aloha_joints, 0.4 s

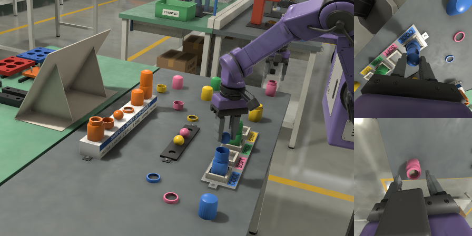R joints 91 116 86 111 -58 -106 -64, 301 -576 89, 0 0 -100, 100 5 0, 65. L joints 157 26 20 125 -27 -57 3, 410 200 142, 0 0 -100, 80 60 0, 34. Torso joints 704. Base. Camera 318 1276 682, 19 -88 -42, -96 -25 9
[2.747, 0.446, 0.351, 2.177, -0.473, -0.994, 0.060, 0.36, 1.590, 2.022, 1.496, 1.942, -1.019, -1.842, -1.122, 0.70, 0.704, 0.000, 0.000, 0.000]

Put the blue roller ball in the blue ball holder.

[2.675, 0.415, 0.332, 2.183, -0.546, -0.892, 0.060, 0.30, 1.593, 2.016, 1.429, 1.935, -1.081, -1.761, -1.153, 0.70, 0.704, 0.000, 0.000, 0.000]
